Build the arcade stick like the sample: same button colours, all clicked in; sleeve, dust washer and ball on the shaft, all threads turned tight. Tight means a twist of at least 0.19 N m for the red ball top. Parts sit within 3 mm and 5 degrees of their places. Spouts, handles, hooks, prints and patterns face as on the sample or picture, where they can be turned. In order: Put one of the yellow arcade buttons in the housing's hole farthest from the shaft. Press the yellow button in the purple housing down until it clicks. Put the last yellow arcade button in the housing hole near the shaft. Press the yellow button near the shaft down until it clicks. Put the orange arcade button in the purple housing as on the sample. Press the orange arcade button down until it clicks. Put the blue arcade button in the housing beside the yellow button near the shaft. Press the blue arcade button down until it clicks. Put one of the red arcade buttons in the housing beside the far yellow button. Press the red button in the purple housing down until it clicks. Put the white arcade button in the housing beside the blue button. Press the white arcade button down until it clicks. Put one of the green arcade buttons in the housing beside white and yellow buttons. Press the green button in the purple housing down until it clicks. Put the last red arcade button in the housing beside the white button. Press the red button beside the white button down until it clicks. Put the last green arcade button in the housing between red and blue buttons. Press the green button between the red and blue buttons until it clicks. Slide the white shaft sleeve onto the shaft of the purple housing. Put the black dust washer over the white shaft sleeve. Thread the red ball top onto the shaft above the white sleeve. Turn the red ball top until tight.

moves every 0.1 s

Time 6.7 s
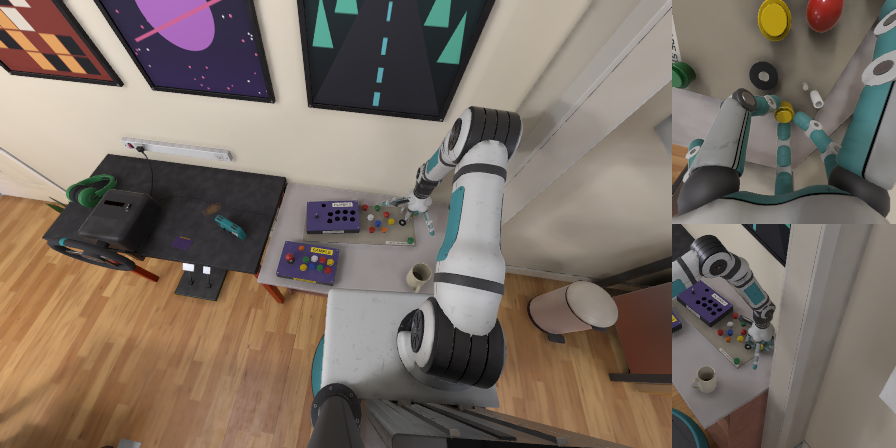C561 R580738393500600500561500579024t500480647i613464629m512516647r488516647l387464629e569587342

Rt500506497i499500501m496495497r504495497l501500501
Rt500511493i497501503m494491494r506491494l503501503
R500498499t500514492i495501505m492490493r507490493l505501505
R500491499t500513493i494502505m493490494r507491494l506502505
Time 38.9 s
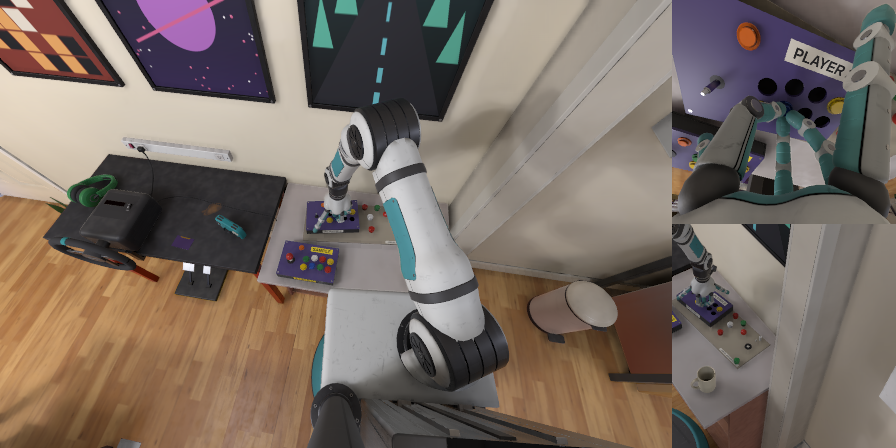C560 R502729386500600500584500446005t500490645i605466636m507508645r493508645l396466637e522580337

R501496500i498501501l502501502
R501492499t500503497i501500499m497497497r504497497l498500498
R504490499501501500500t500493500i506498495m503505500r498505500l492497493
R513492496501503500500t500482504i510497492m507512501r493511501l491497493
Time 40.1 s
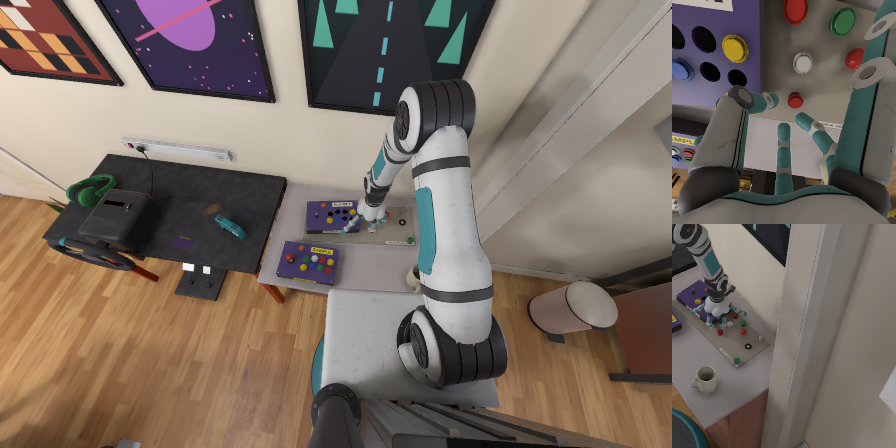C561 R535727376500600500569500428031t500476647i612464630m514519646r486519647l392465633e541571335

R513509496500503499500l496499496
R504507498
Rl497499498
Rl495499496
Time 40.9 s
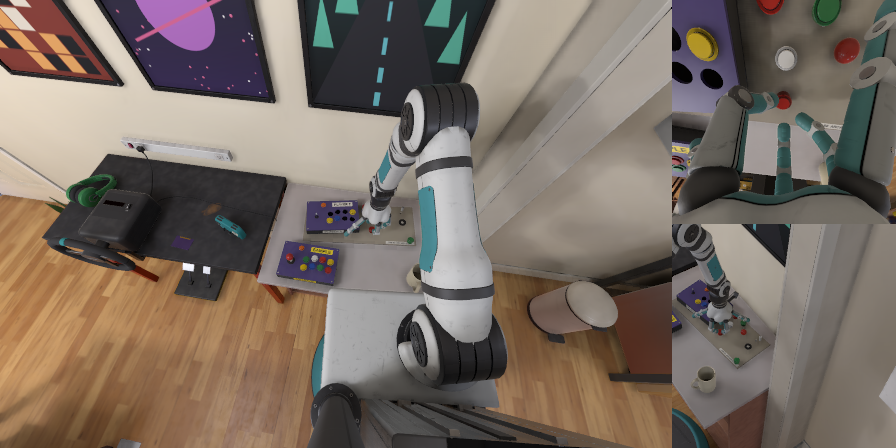C561 R539731375501600500567500426031t500476647i612464630m514519646r486519647l388464629e543574337

R500517500
R500516500t500502500m499499500r501499500
R501510500t500505500m497496500r503496500
R501504499t500505500
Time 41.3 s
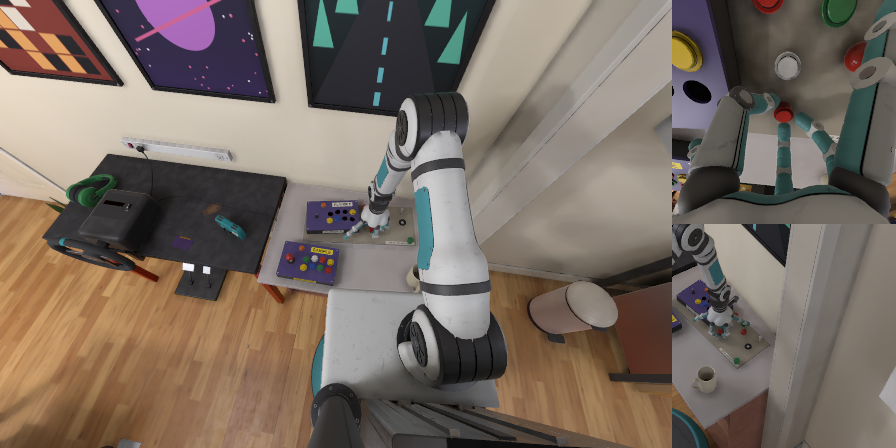C561 R538737376501600500567499426028t500478647i612464630m513518647r487518647l387463629e542579340

R501501498t500505500m497496500r503496500
Rt500503499m499498499r502498499
Rt500509495i499500501m496494496r504494496l504501504
Rt500514491i495501504m493490493r507490493l506502505
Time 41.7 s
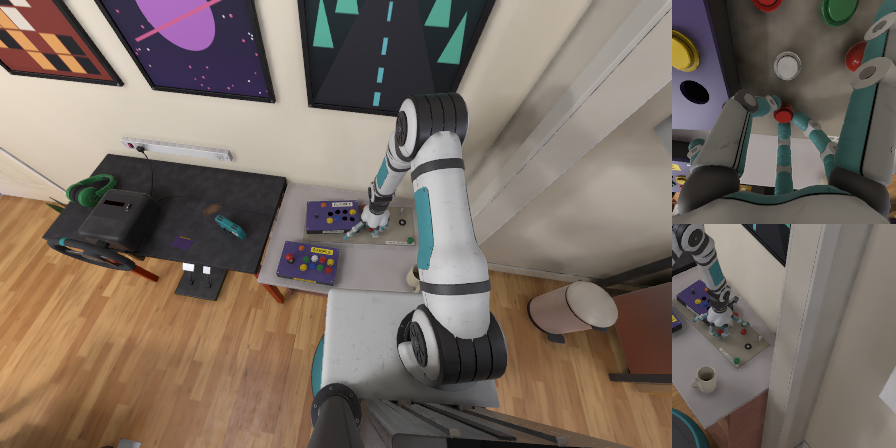C561 R538738376501600500567500426022t500481647i612464631m511515646r489516647l388463630e542579340

R501498500t500514491i493502506r507489493l506502505
R500492500t500514492i493502506m493490494l506502505
R499484500500499500500t500513493i494502505r507489493l506502505
R494475502500495500500i494502504l506502505
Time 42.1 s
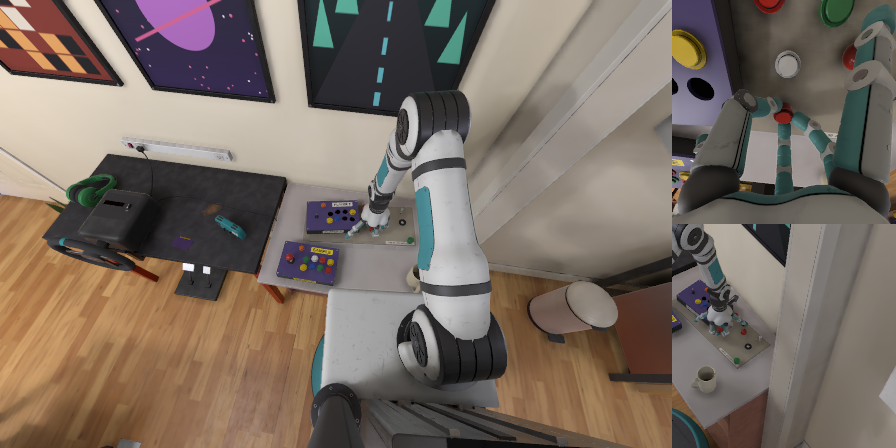C561 R538735376501600500568500426020t500483645i604466637m511515646r489516646l395466636e542577339

R487470506500491500500l506502504
R475477510500489501500l505502504
R465487514500488501500i495502503
R464495515500489500500i494502504l504501502
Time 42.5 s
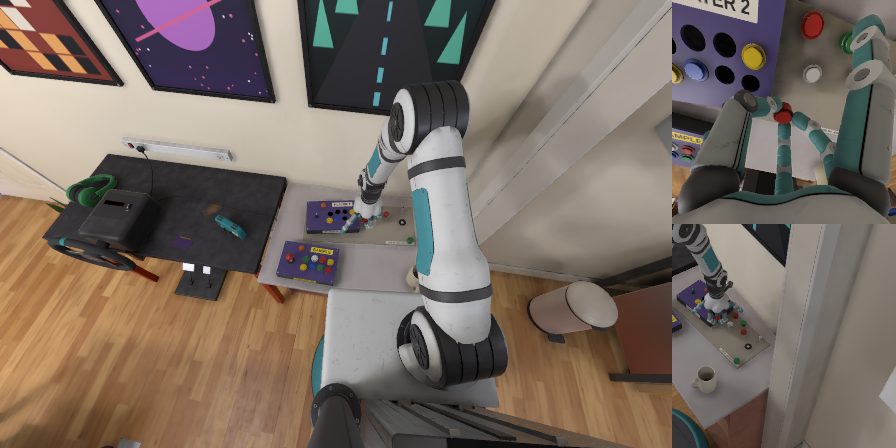C561 R528725380500600500578500438020t500482646i599468640m511514646r489515646l401468641e537572335

R469499513500491500500i494502504m492491494l500500499
R480503508500494500500
R491504504500496500500
R498502501
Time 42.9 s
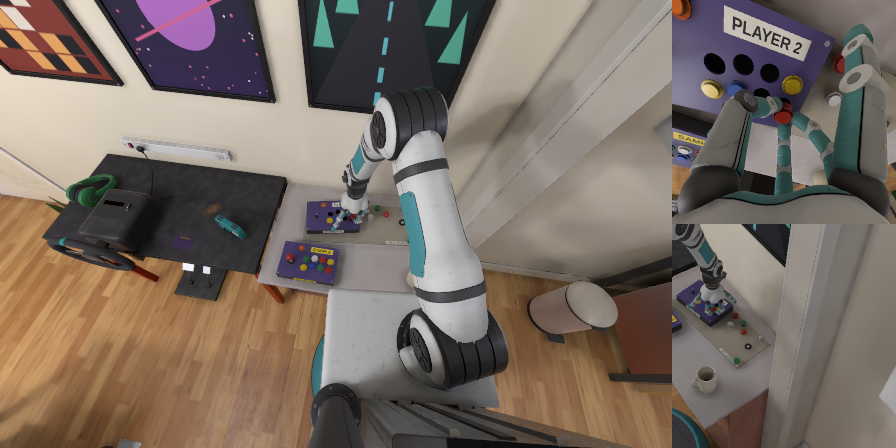C561 R519726384501600500584499446020t500482646i593470644m510515645r489515646l405469643e531575335

R500500499501500501500
hold
hold
R501502499
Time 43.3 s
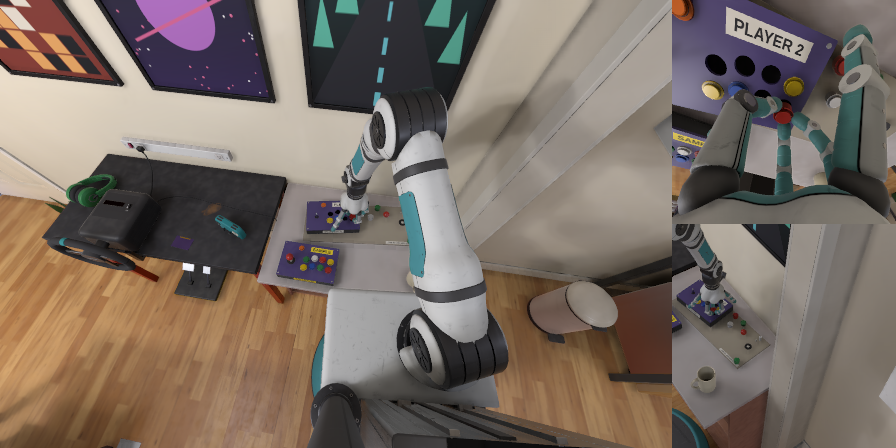C561 R518727384500600501584500446020t500482646i593470644m510515645r489515646l405469643e531575335

R501504498t500510495m495493496r505491495l496499497
R501505498t500503499m498498499r502497499l499500499
R501505499t500499500m500501500r500501500l499500500
Rm500501500r500501500
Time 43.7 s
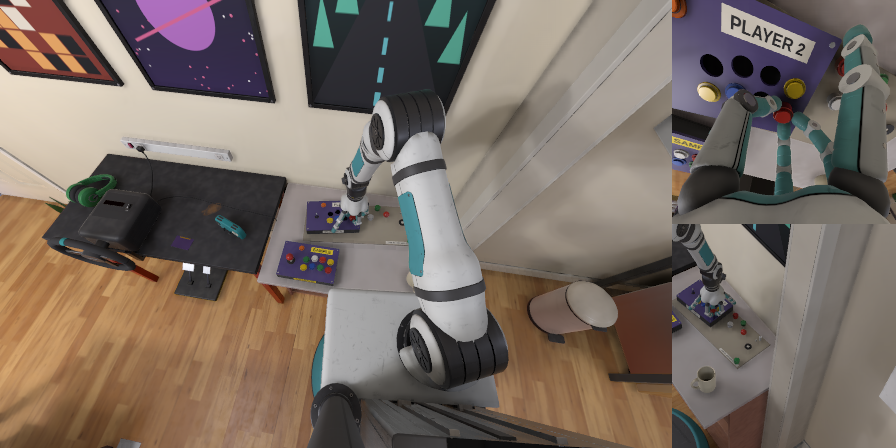C561 R518729384500600500584500446022t500481646i593470644m511515646r489516646l407470645e531577336

R501501500t500500499m500501499r500501499
R500500499500500500500t500500499m501501499r499501499
Rt500498500i504499498m502502500r499502500l496499498
Rl497499498
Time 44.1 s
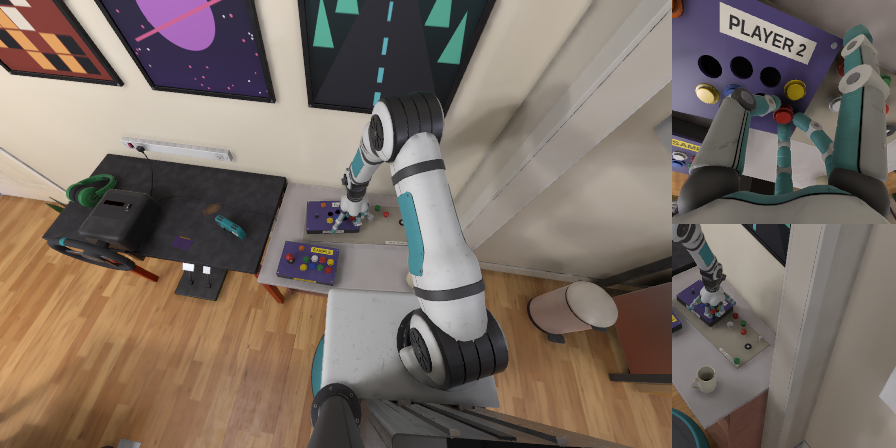C561 R518730384500600500584500446025t500480646i594469644m512517645r488518646l404469643e531577337

Rt500498500i504499498r499501500l497499498
R501498500t500500501i517495487m500500501r500499501l484495487
R501496500t500505501m498497501r502496501
R501494499t500508501i512496489m496494501r504494501
